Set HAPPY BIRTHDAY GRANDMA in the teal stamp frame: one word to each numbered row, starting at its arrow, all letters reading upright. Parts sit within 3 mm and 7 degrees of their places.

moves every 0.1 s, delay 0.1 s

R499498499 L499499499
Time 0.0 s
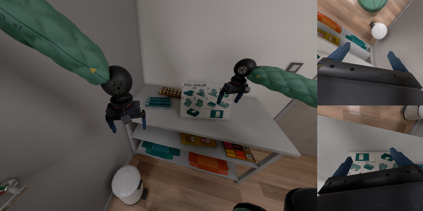C539 R605600384500600500401500485110e684562287 L468588323500600500401500485110e394438282

B501498499
B503494497
B507489495
B510483492
R501500500 B513476488
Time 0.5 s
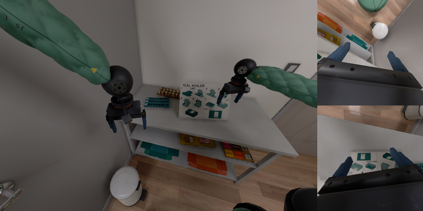C539 R606599384500600500401500485110e685562288 L469588323501600500401501485110e395438283

B516471486
B520466484
B522462482
B523459480
B525455478
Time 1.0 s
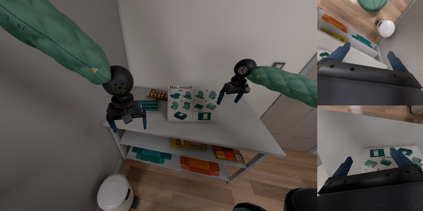C539 R605600384500600500401500485110e684562287 L468588323500600500401500485110e395438283

B527452477
B528450476
B528449475
B528449475
B529448474
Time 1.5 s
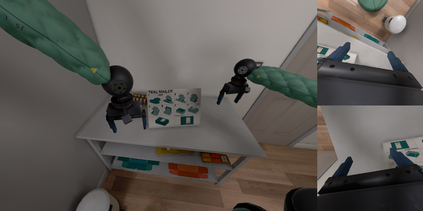C539 R605600384500600500401500485110e684561287 L468588323500600500401500485110e394438282

B529449475
B527452477
B526453477
B524457479
B523460480
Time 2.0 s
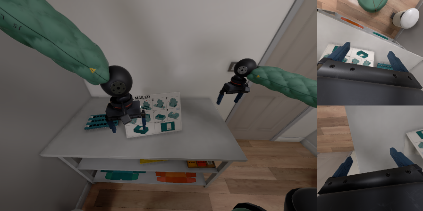C539 R604600383500600500401500485110e683561287 L468588322500600499401500485110e393438281

B521463482
B517469485
B514474488
B512479490
B509485493
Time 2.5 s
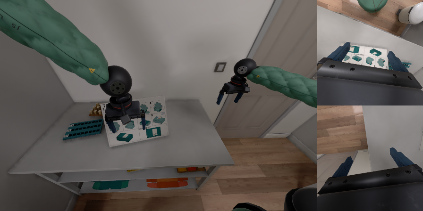C539 R604600383500600500401500485110e683561287 L467588322500600500401500485110e392438281

B505492496
L498499498
hold
hold
hold
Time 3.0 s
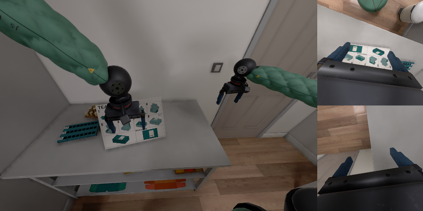C539 R604599384500600500401500485110e684562288 L468588322501600500401500485110e394438282

hold
hold
hold
hold
hold
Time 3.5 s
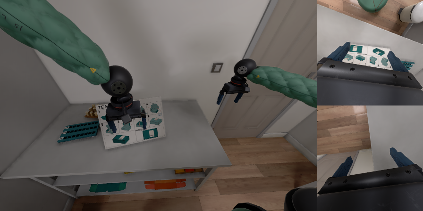C539 R605600384500600500401500485110e684562287 L468588322500600500401500485110e393438282

hold
L496499505500499500460e490511513
L492499513500498500460e475521519
L485499525500495500460e458533525
L480499535500491500460e450542527
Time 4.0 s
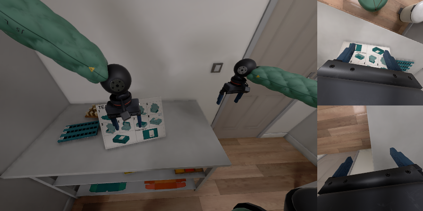C539 R604600384500600500401500485110e683562288 L464587329500600499402500481064e382445287

L475499543500488500469e446550528
L473499548501486500500e448554526
L473499550501486500500e452557525
L474499548501486500500e459557523
L473499549501486500500e463558521
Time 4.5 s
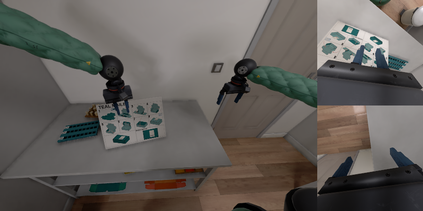C539 R605600384500600500401500485110e685561287 L452588354501600499409500458033e355473297

L473499550501486500500e471554520
L472499550500486500500e484539517
L472499550500486500500e498520515
L474498549501486500500e500520516
L473498550501486501500e499525518
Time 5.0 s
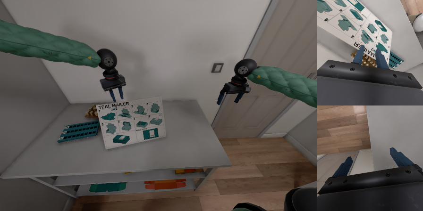C539 R605600383500600500401500485110e685561286 L437588381501600499424500436033e346491303

L472501549501486500500
L472503550501485500500
L473507548501486500500e513512522
L473510549501486500500e516513525
L474514548501486501500e518516527
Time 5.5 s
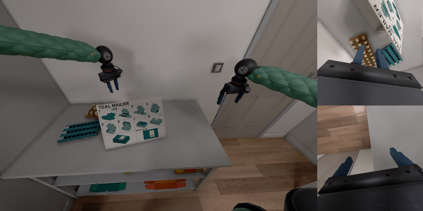C539 R605600383500600500401500485110e685561286 L423591408501600499443500418033e348500311

L475518546501486501500e519518528
L477524544501486500500e518524529
L477529542501486500500e512539529
L479535537501487500500e512543529
L481541534501486500500
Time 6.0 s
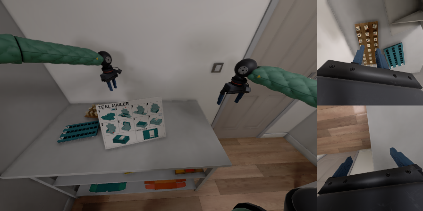C539 R605600383500600500401500485110e685561286 L410606431500600499466499406033e353514323

L485544529501486500500
L488547524501486501500
L491550519501487501500
L493548514501489500500e520534522
L495543509502493500500e517530518
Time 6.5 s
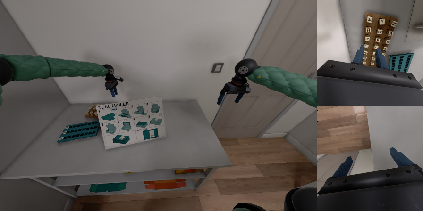C539 R605600383500600500401500485110e685561285 L403632444500600499491499400033e360530333

L497535506502496500500e515527515
L499525502501499500500
L499515501
L499506499
hold
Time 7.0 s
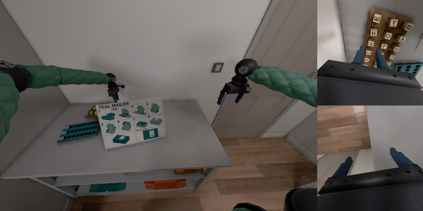C539 R605600383500600500401500485110e685561285 L402644446500600500494500400033e363537335

L499499499
hold
hold
L499503498
L498509497
L497518496500499500500
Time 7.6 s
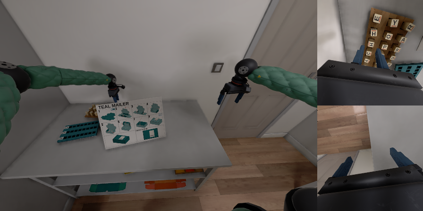C539 R605600383500600500401500485110e685561285 L402646446500600500494500400033e363538336

L498524497
L499525498
L499522499
L499517498
L500510499
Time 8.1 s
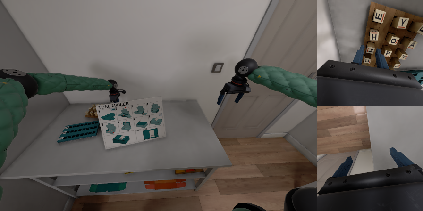C539 R605600383500600500401500485110e685561285 L402659445500600500495500400033e364545337

L500503499
hold
hold
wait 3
L499498498
hold
